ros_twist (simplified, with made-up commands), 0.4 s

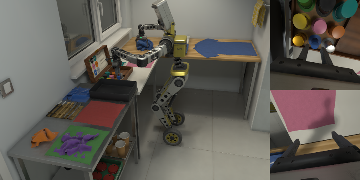R 386 -320 142, 0 0 -100, 100 0 0, 110. L 446 367 112, 0 0 -100, 0 -100 0, 39. Base. Camera -242 2148 959, 25 -84 -48, -96 -26 -5

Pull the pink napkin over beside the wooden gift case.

right_twist: {linear: {x: 0.000, y: 0.000, z: 0.000}, angular: {x: 0.00, y: 0.00, z: 0.00}}
right_gripper: {position: 0.110}
left_twist: {linear: {x: -0.007, y: -0.041, z: -0.002}, angular: {x: 0.00, y: 0.00, z: -0.14}}
left_gripper: {position: 0.039}
cmd_vel: {linear: {x: 0.000, y: 0.000}, angular: {z: 0.000}}
